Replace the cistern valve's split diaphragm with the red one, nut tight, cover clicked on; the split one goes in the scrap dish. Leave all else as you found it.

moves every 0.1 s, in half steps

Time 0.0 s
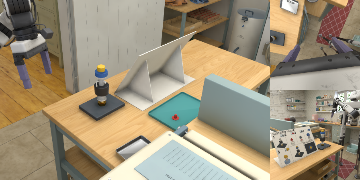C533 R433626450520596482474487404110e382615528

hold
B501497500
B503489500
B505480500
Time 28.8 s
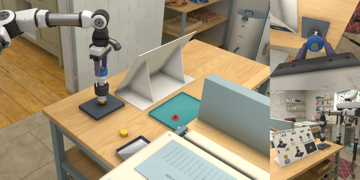C533 R471666535500600500475500403054e381616532

R502500500502388500500e502500500
R502500500502388500500e502504502
R502500502502388500500
R502500502502388502500e504502500
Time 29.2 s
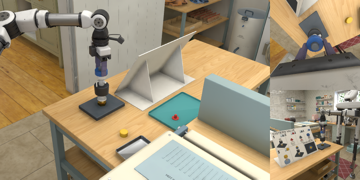C533 R471666535500600499554499416054e381615532

R502500502502388502500e504504500
R502500502504388502500
R502500502504388502500e504496498
R502500502502386504500e506502500
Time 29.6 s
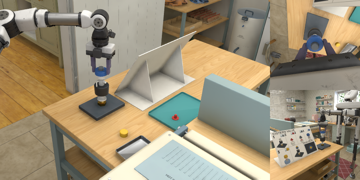C533 R471666535501600500599499483054e381615532

R502500502502386504500e508508502
R500500502502388504500e508504500
R500500502500388504500
R500500502500388502500
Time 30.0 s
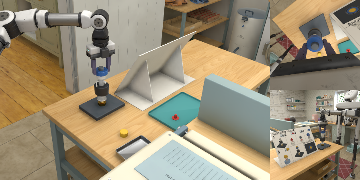C533 R471666535501600500579499561054e381615532

R500500502500396502500
R500500502500434502500
R500500502498474502500
hold
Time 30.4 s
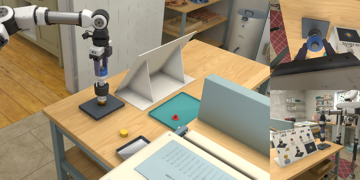C533 R471666535500600501539499592054e381611530

hold
R500500502498506502512
R500500502498520502500
R500500502498556502500
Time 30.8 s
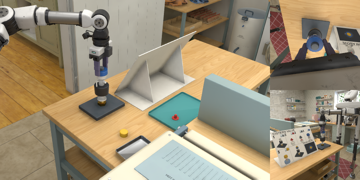C533 R471666535500600501544499590054e381611530

R500500502498592502500e503532514
R500500502498610500500
R500500498498612500500
R498500498498612502500
